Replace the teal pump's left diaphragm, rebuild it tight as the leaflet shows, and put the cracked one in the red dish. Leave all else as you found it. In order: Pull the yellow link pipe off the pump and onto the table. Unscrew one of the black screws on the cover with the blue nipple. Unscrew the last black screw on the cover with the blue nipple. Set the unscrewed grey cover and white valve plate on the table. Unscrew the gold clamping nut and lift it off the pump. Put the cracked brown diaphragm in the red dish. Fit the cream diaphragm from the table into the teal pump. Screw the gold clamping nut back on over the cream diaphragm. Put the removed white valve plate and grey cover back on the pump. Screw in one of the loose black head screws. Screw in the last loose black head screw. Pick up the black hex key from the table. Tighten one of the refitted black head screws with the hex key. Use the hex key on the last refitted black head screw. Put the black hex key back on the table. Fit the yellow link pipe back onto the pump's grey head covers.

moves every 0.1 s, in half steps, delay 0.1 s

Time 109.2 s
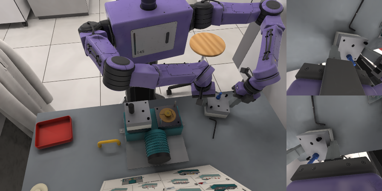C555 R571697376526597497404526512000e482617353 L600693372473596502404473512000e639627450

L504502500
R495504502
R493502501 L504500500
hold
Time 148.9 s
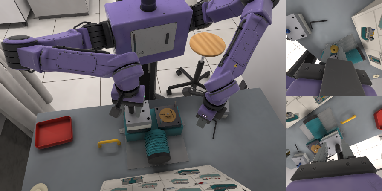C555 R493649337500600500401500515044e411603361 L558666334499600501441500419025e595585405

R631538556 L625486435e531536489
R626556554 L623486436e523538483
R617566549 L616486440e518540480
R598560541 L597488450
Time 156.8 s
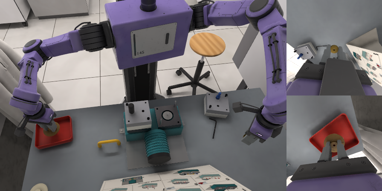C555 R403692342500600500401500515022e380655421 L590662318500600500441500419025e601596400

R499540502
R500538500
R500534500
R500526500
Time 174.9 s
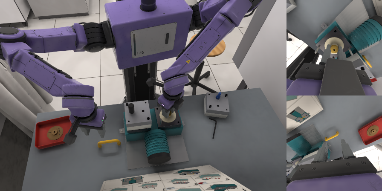C555 R459662323500600500401500515044e394606376 L526676351500600500423500436025e582583401

L502502501500660500500e555568468
L500502500500660500500
L500502500500660500500e545570474
L500502500500660500500
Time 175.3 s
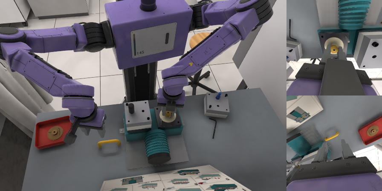C555 R459662323500600500401500515044e394606376 L526676351500600500402500520025e591593397

L500502500500660500500e536572479
L500502500500660500500
L500502500500660500500e528574481
L500502500499660502500
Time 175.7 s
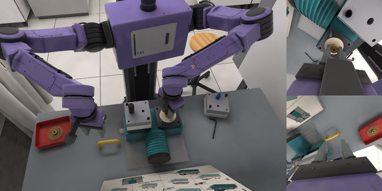C555 R459662323500600500401500515044e394607376 L526676351500600500454500589025e596603393

L500502500499660502500e519570485
L500502500500660500500e516568488
L500502500500660500500
L500502500500660500500e508574489
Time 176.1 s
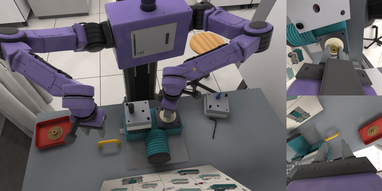C555 R459662323500600500401500515044e394607376 L526676351500600500541500591025e600614391

L500502500499662502500
L500502500499662502500e500570491
L500502500500660500500e499568493
Re498504499 L500502500500660500500
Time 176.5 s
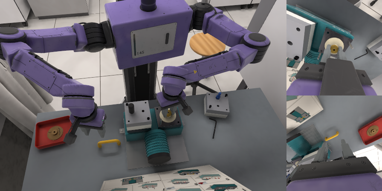C555 R459662323500600500401500515044e394607376 L526676351500600500597500525025e601625389

L499502502500660500500
L499502502500652500500
L500502500500610500500e494544499
L500502500502562501515
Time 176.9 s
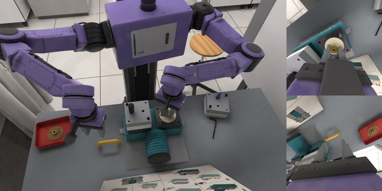C555 R459662323500600500401500515044e393607376 L526676351500600500580500440025e600635388

hold
L500502500
hold
hold
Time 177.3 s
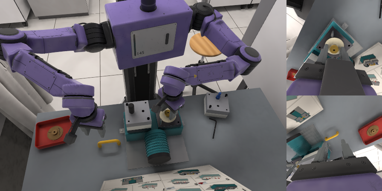C555 R459662323500600500401500515044e394607376 L526676351500600500561500421040e599639388

hold
L500500500500450500500e504480500
Re500498500 L500500500500400500500e508462502
L500500500500360500500
L500498500500346500500e509438505
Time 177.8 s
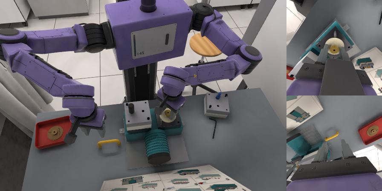C555 R459662323500600500401500515044e394608376 L526677351500600501577501436040e600636388

L502500501500342500500
L502498501500342500500e503438506
L500498500500342500500
L500498500500342500500e496440507
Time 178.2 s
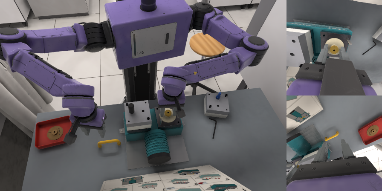C555 R459662323500600500401500515044e394607376 L526676351500600500598500517040e601626389

L500498500500340500500
L502500501500340500500e490438510
L502500501500340500500
L500500500502342501500e484436514
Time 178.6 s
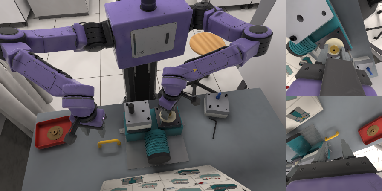C555 R459662323500600500401500515044e393607376 L526676351500600500548500588040e600615391

L500498500502342501500e479436514
L500498500502342501500e476438515
L500498500500340500500e473436517
L500498500500340500500
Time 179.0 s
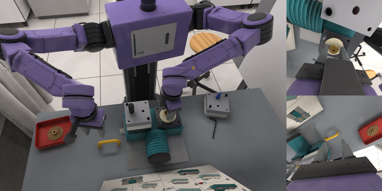C555 R459662323500600500401500515044e394607376 L526676351500600500461500592040e597605393

L502500501500340500500e464436521
L502500501500342500500
L502500501500342500500e457440525
L501498498500342500500
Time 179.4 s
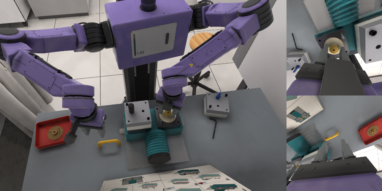C555 R459662323500600500401500515044e394607376 L526677351500600500404500527040e591594396

L501498498502340501500e447444526
L501498498500340500500
L500498500500342500500e438450531
L500500500500350500500
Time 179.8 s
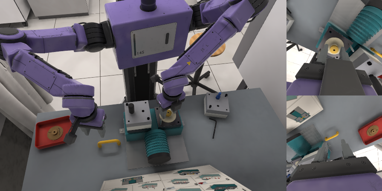C555 R459662323500600500401500515044e394607376 L526676351500600500419500442040e582584401

L500498500500392500500
L501500498500438500460
hold
hold
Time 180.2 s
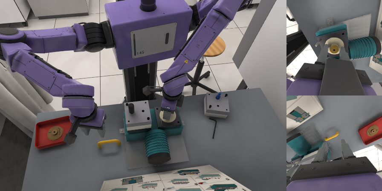C555 R459662323500600500401500515044e394607376 L526676351500600500473500404035e574578405

hold
hold
hold
L502500501500550500500e529514488
L502500501500600500500
